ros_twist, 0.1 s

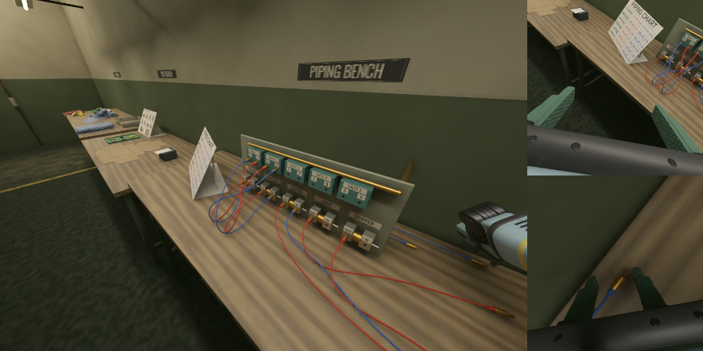R 540 -716 900, 6 -57 -82, -99 -11 0, 50. L 360 516 1251, 83 -9 -55, -11 -99 0, 110. Base. Camera 169 0 1405, 87 0 -49, 0 -100 0

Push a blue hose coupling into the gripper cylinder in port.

right_twist: {linear: {x: -0.003, y: 0.011, z: -0.025}, angular: {x: 0.00, y: 0.00, z: 0.00}}
right_gripper: {position: 0.050}
left_twist: {linear: {x: 0.000, y: 0.000, z: 0.000}, angular: {x: 0.00, y: 0.00, z: 0.00}}
left_gripper: {position: 0.110}
cmd_vel: {linear: {x: 0.000, y: 0.000}, angular: {z: 0.00}}
